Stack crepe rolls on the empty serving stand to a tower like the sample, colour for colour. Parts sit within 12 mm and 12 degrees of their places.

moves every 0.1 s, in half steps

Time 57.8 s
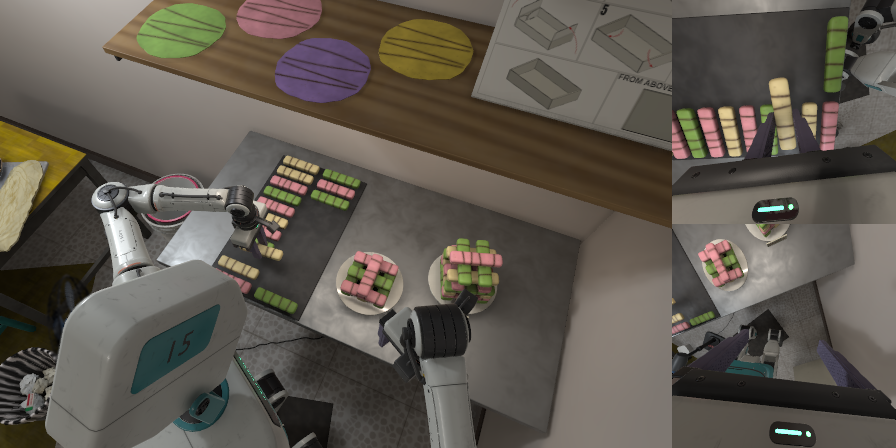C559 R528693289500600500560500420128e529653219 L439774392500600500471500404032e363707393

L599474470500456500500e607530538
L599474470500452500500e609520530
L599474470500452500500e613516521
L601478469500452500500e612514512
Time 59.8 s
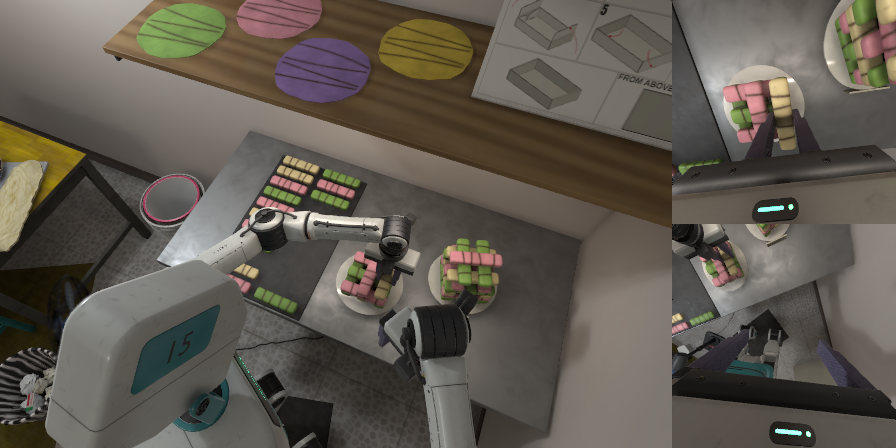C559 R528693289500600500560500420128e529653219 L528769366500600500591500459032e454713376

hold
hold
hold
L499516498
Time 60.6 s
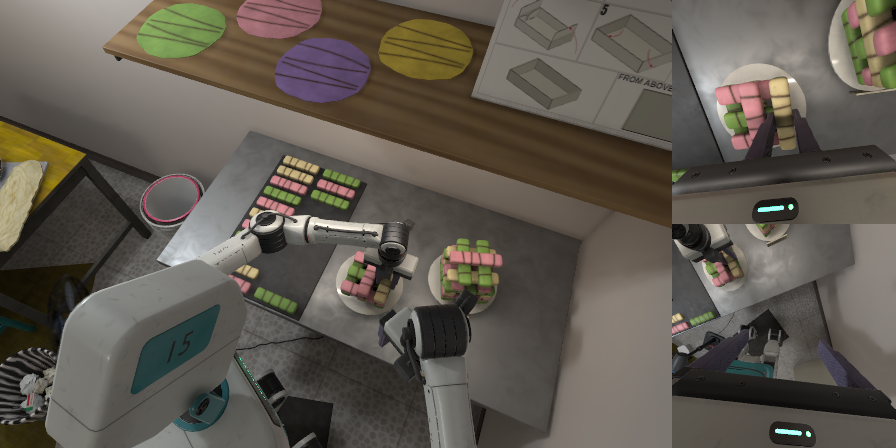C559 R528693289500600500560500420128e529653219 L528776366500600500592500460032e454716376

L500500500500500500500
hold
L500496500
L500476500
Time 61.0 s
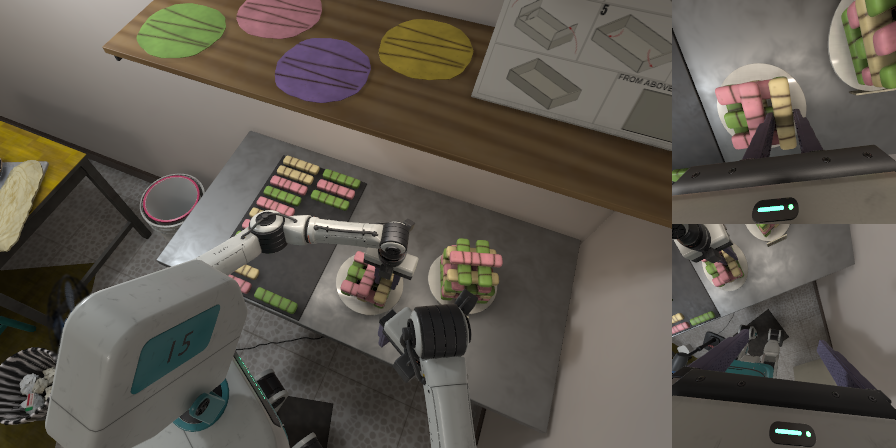C559 R528693289500600500560500420128e529653219 L528775366500600500591500459036e454716376

L495454503
L470450520500504500500
L443458541500510500500
L424474555498518501500e431492560
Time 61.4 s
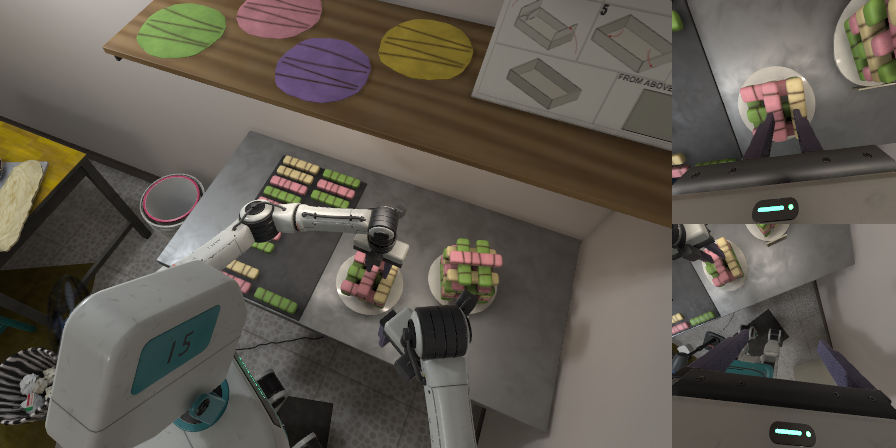C559 R528693289500600500560500420128e529653219 L519765372501600500589499455036e448713382

L414490559498526501500
L412498560500536500500
L412500560501544502500
L412500560499546503500
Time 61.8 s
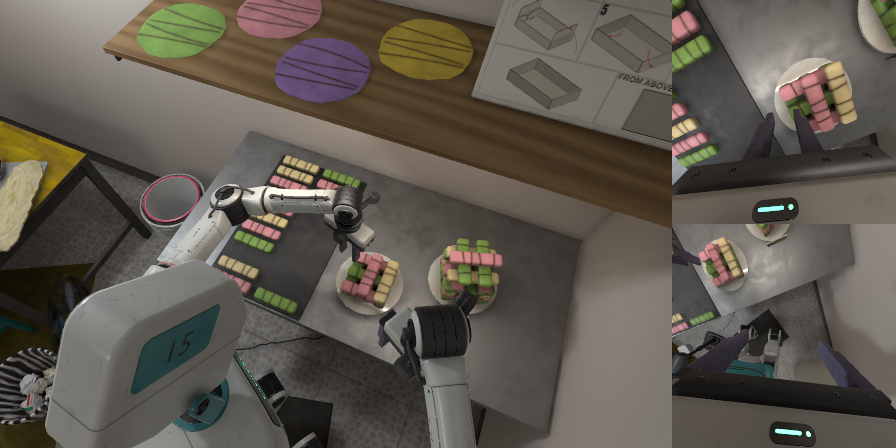C559 R527693289500600500560500420128e529653219 L500764385501600501572500431036e429713394

L412502560499548503500
L413504562499548503500
L413506562501546502500e412490521
L414512559500546500500
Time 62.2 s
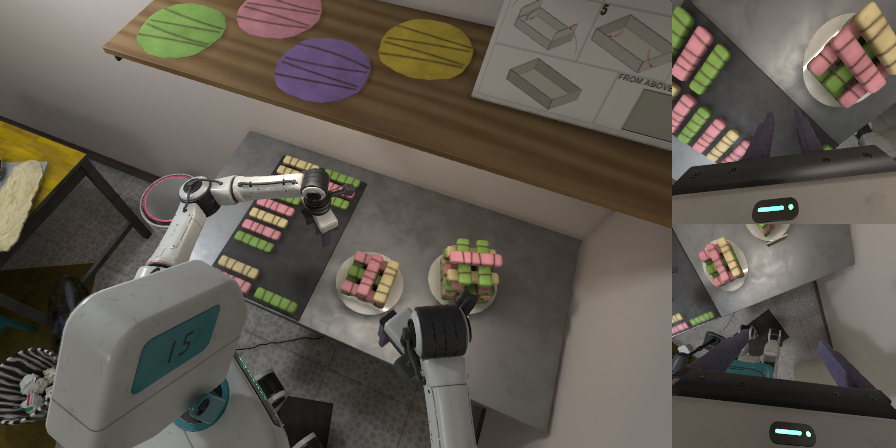C559 R528693289500600500560500420128e529653219 L483765397500600500547500412036e409713400

L414516559500548500500
L415520561499548503500
L417522560499548503500
L416524558500548500500
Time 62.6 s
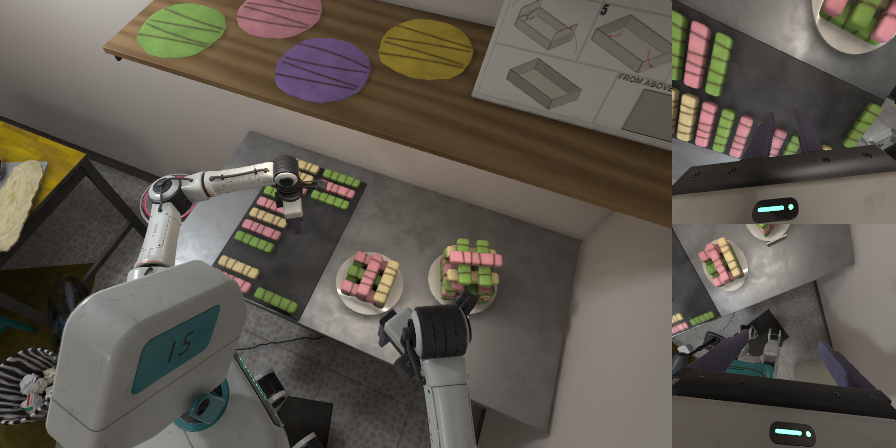C559 R528693289500600500560500420128e529653219 L462770412500600500508500400036e390712400

L416524558500548500500
L419524559500548500500
L424522555503546501500
L433520548503540501500
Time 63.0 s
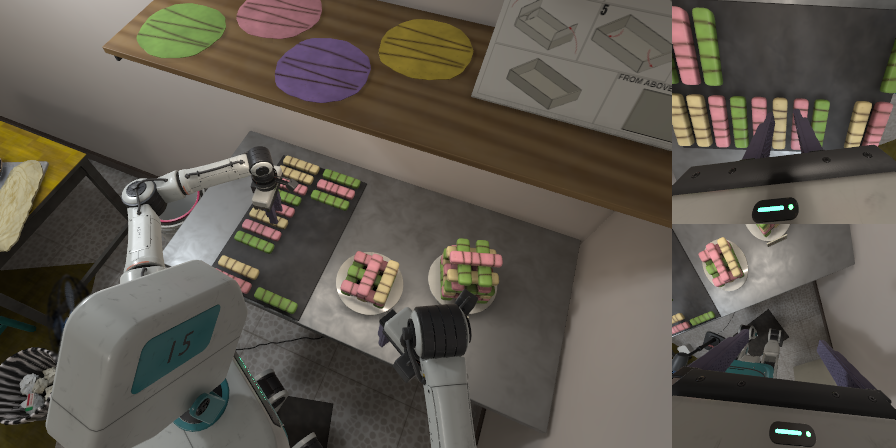C559 R527693289500600500560500420128e529653219 L444775424500600500473500404036e375710397

L446518538500532500500
L463518527500520500500
L477516516501512502500
L488518507501506502500
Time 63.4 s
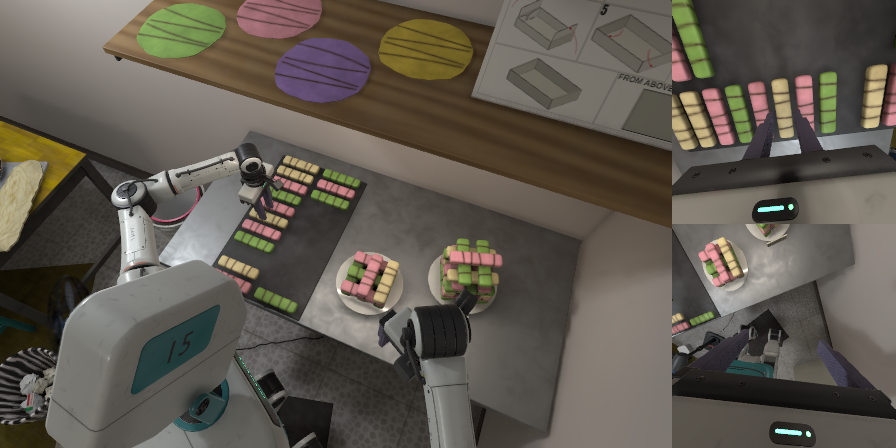C559 R527693289500600500560500420128e529653219 L437778429500600500460500408036e369709396

L497518502
L500512500
hold
hold
hold
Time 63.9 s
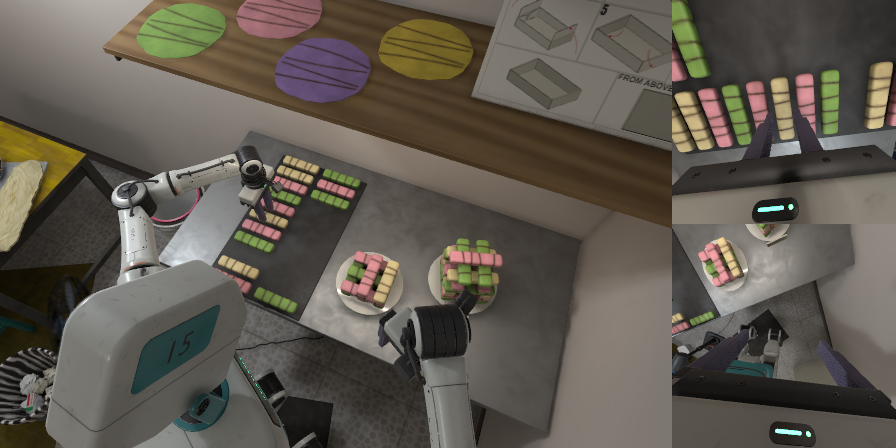C559 R528693289500600500560500420128e529653219 L436781429500600500459500409036e369710395

L503518501
L503536501500502500500
L501538502
L501530502500500500496
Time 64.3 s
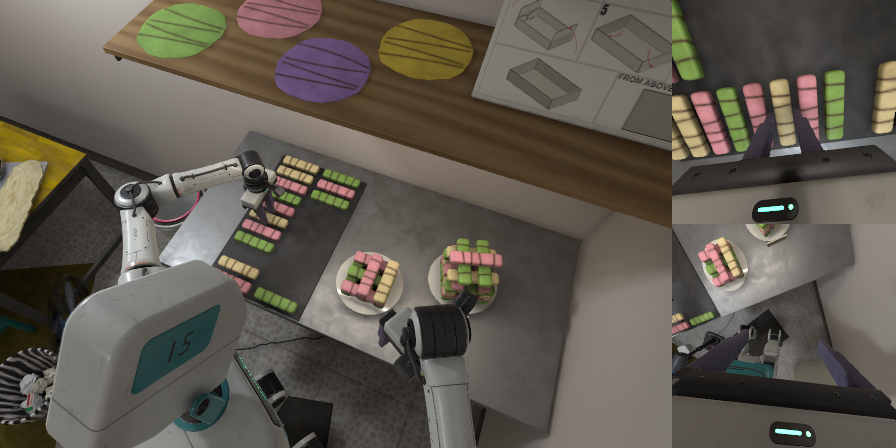C559 R528693289500600500560500420128e529653219 L437787429500600500458500409036e370711396

L500520500
L500514500
hold
L500508500
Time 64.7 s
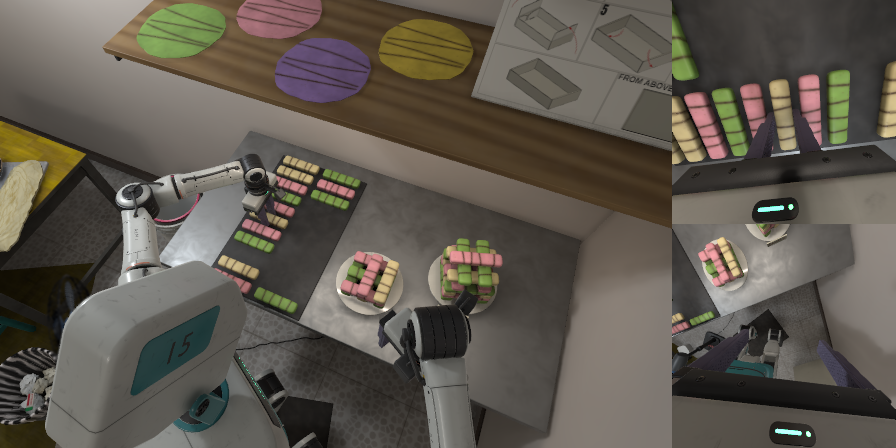C559 R527693289500600500560500420128e529653219 L437790429500600500459500409033e371712396

hold
hold
hold
hold
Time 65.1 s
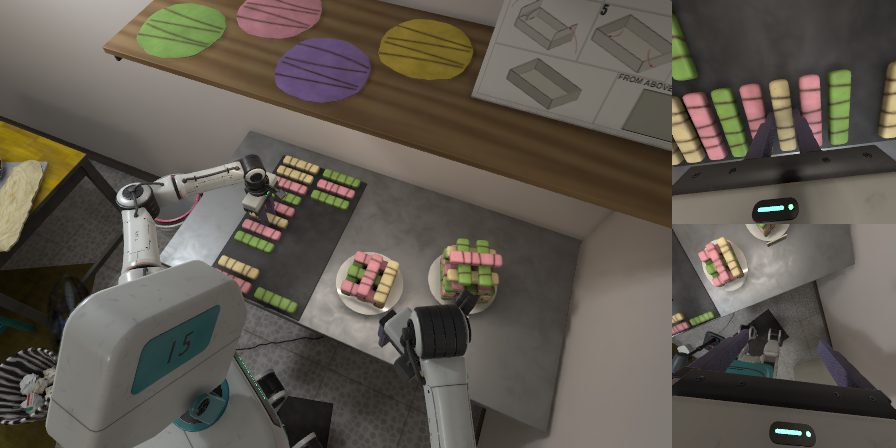C559 R528693289500600500560500420128e529653219 L437790430500600500459500409032e371712396

L500476500
L504450495
L525438480500492500500e508484505
L549442461500482500500
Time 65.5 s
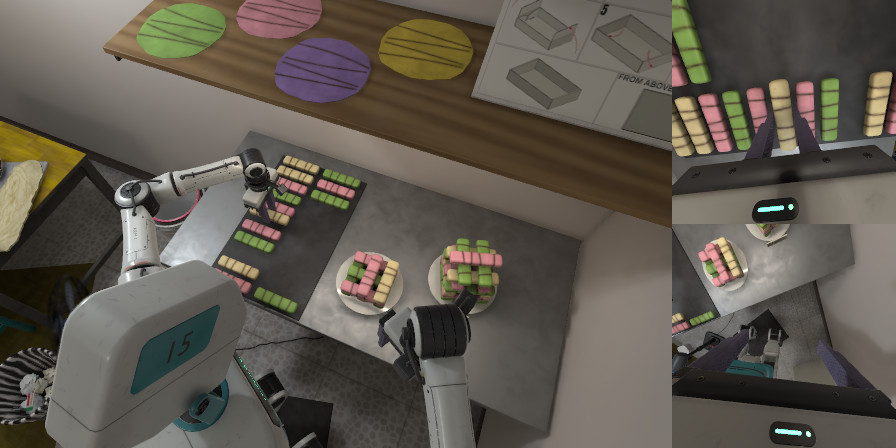C559 R527693289500600500560500420128e529653219 L440780426500600500463500407032e371710396

L567452448500468500500
L576464440500454500500
L579470438500448500500
L581474437500446500500
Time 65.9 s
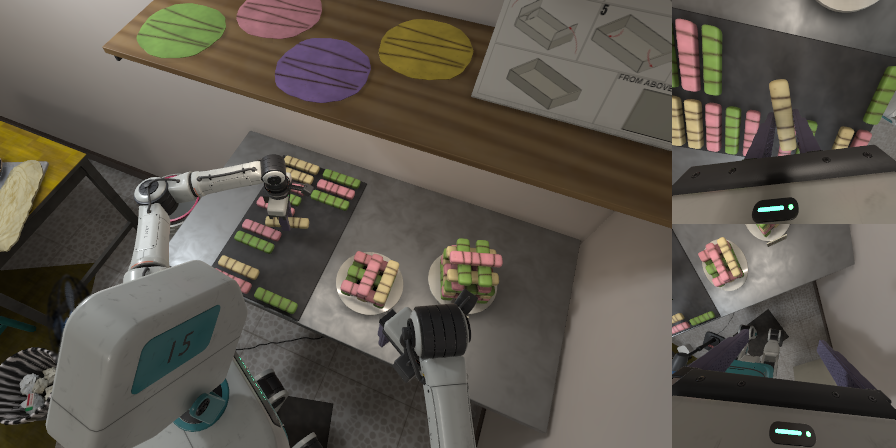C559 R527693289500600500560500420128e529653219 L457772413500600501496501400032e382711399

L581474437499446498500
L581476437497446499500
L581478437498446501500e581500502
L583480436500446500500
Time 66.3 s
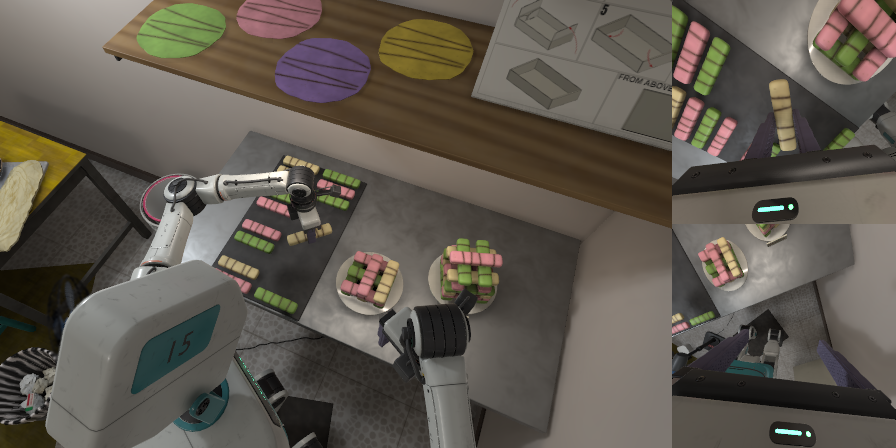C559 R527693289500600500560500420128e529653219 L475767399500600500537500407032e399713401

L583486436500446500500
L583492436499446498500
L581498437499446498500
L576502440499446498500
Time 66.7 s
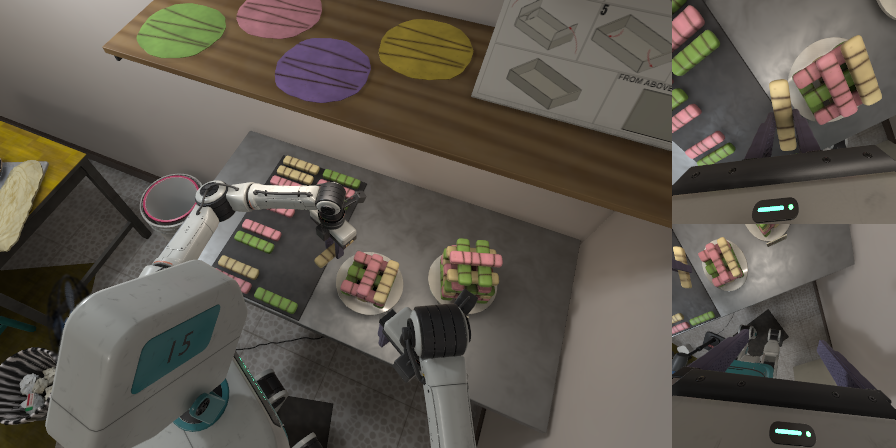C559 R528693289500600500560500420128e529653219 L494766385500600500571500430032e419714397

L565504449500446500500
L554506458500448500500
L538508470499462498500
L524510481501476497500
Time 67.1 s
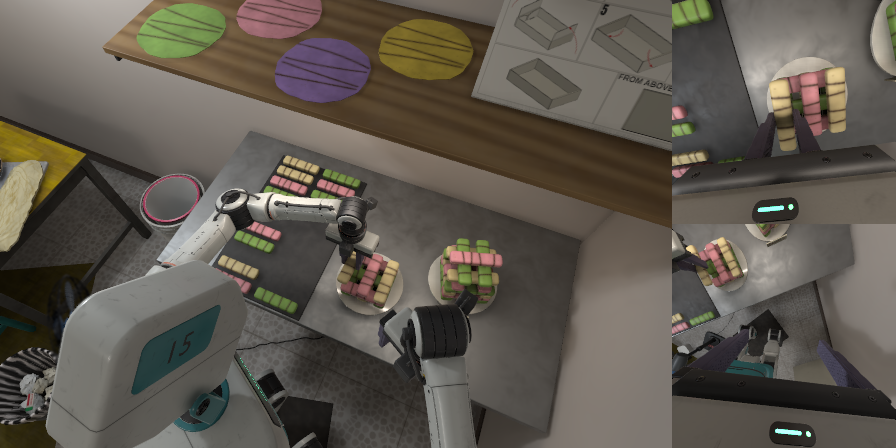C559 R528693289500600500560500420128e529653219 L504767377500600500590500457032e432716392

L511514491
L502516496e500500500
L500510500
hold
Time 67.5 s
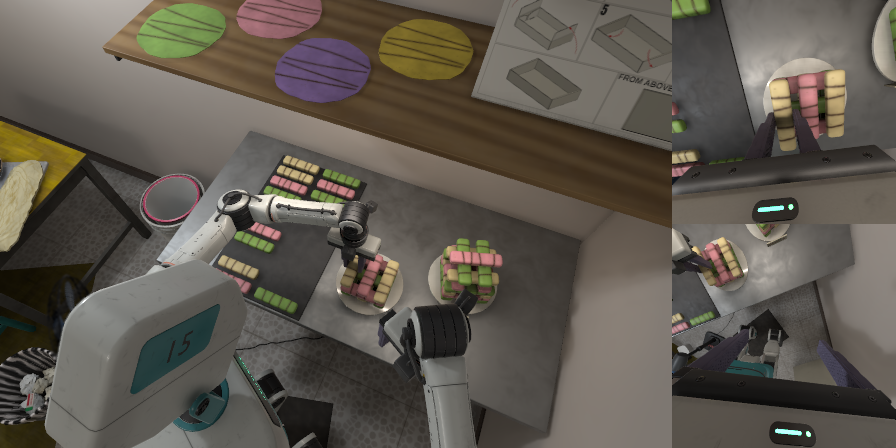C559 R527693289500600500560500420128e529653219 L505770376500600500591500459032e433716392

hold
L500500500
L500502500
L500518500
L500532500
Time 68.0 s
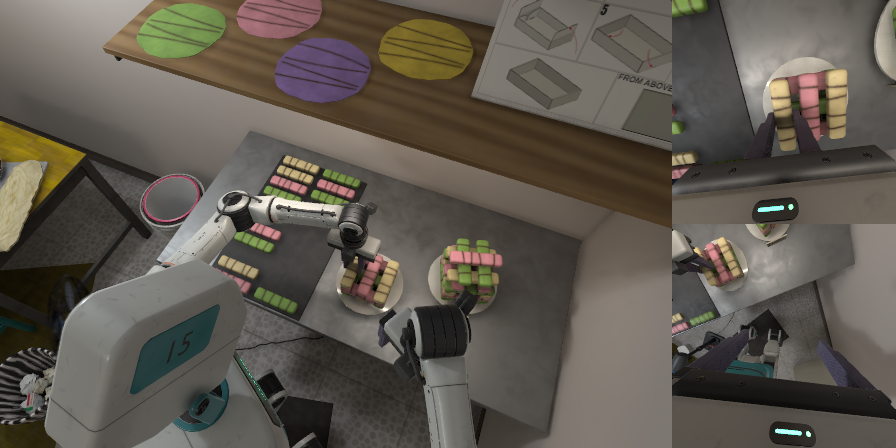C559 R527693289500600500560500420128e529653219 L505772376500600500591500459032e432717392

L500528500
L500516500500498500504
hold
hold
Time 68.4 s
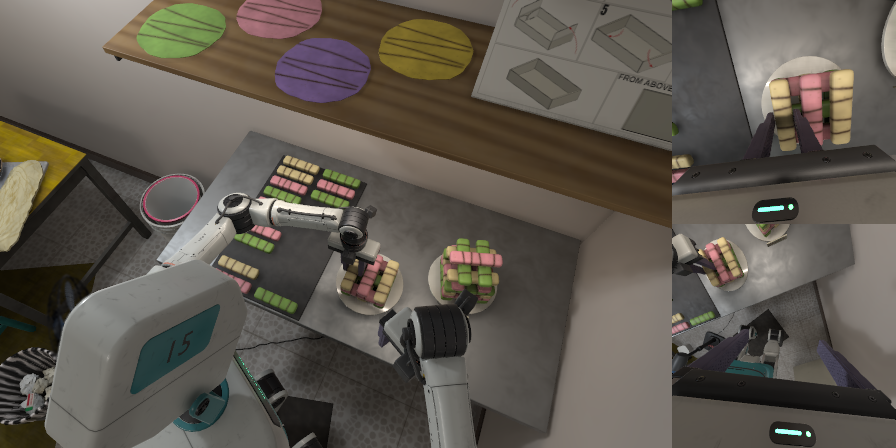C559 R528693289500600500560500420128e529653219 L505776376500600500592500460036e432719391

hold
L500496500
L500474500
L495452503500502500500
